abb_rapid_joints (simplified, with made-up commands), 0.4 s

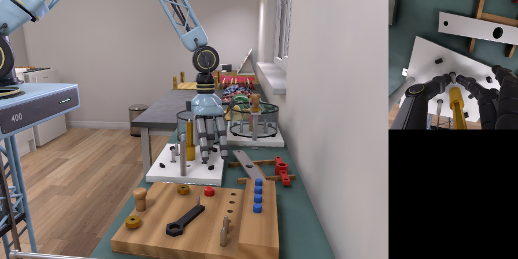R joints -43 41 -19 114 16 29 81, 596 251 60, 3 -8 -100, 38 -92 9, 10, tips 0 -16 175, 30 95 176, 0 16 178, -30 102 174. Torso joints 528. Camera 731 -689 406, -18 94 -29, 98 18 -1
MoveAbsJ [-42.9,40.9,-19.3,114.0,16.0,28.5,81.2], v10, fine, tool0;
g_MoveTo 9.6;
Set_thumb [0.0,-16.4,175.3];
Set_index [30.3,95.2,175.5];
Set_middle [0.0,16.5,178.1];
Set_ring [-30.3,102.3,173.8];
Set_torso [527.5];

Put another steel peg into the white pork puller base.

MoveAbsJ [-43.2,39.9,-19.7,114.2,15.7,29.3,81.3], v30, fine, tool0;
g_MoveTo 21.6;
Set_thumb [0.0,-23.6,175.4];
Set_index [30.3,113.2,165.3];
Set_middle [0.0,21.9,177.8];
Set_ring [-30.3,114.2,165.4];
